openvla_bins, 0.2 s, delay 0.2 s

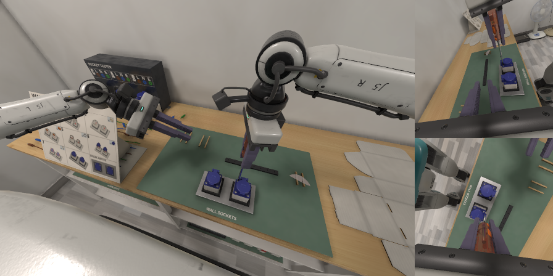R 108 61 392, 0 69 73, 7 -72 69, 25. L -67 -14 460, 83 37 41, -12 84 -52, 20. Base. Camera 544, 0 -68 -74

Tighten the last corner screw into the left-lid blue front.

128 129 128 128 189 193 0 128 128 128 128 128 128 40 128 128 128
